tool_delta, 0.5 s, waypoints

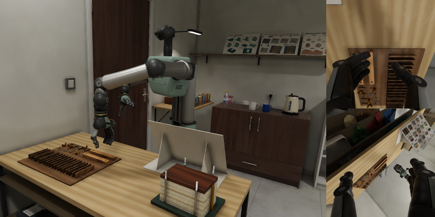R -280 391 1735, 14 56 -82, 62 -69 -37, 126, tips 0 -76 145, 23 74 147, 0 74 147, -23 74 147. L -306 442 1152, 1 100 -1, -57 0 -82, 49, tips 0 34 145, 23 -32 147, 0 -33 147, -23 -33 147. Base. Camera 592, 1 21 98, 100 -4 0

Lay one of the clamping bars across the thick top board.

R500499500t500500500i500499500m500500500r500500500 L408469554500499491486t500488498i500506499m500507499r500507499 B500500500
